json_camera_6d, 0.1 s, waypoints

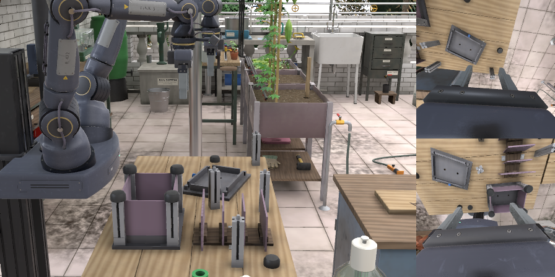R -69 -139 1461, 0 96 29, 0 29 -96, 110. L 8 -240 1799, -1 96 29, -1 -29 96, 61. Base. Camera 673, 0 -96 -29
{"right": {"position": [-0.069, -0.139, 1.461], "rotation": [1.000, 0.003, -0.001, -0.002, 0.292, -0.956], "gripper": 0.110}, "left": {"position": [0.008, -0.240, 1.799], "rotation": [-1.000, -0.005, -0.015, -0.012, -0.290, 0.957], "gripper": 0.061}, "base": [0.000, 0.000, 0.000]}

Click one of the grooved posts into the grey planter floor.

{"right": {"position": [-0.069, -0.139, 1.461], "rotation": [1.000, 0.003, -0.001, -0.002, 0.292, -0.956], "gripper": 0.110}, "left": {"position": [0.088, -0.191, 1.846], "rotation": [-1.000, -0.003, 0.001, 0.001, -0.292, 0.956], "gripper": 0.056}, "base": [0.000, 0.000, 0.000]}
